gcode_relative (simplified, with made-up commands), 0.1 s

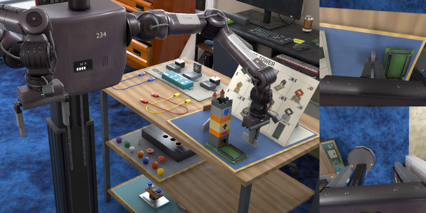R 367 -248 1211, 0 0 -100, 0 -100 0, 110. L 316 600 865, -5 -1 -100, 7 -100 0, 7. Base. Camera 1440 -571 1861, -74 48 -48, 53 85 2

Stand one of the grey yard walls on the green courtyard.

T2 G91 G1 X-4.4 Y-14.6 Z-2.5 A-0.5 B0.4 C0.1 S7.0
